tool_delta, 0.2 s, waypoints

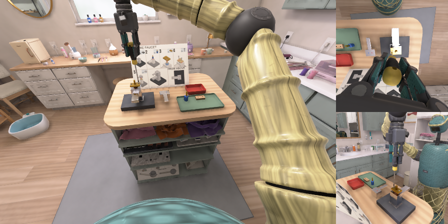R -176 157 632, -1 100 0, -98 -1 19, 31. Base. Camera 463, -2 65 76, 100 2 0

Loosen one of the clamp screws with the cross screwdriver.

R501502499501499551469 B500500500
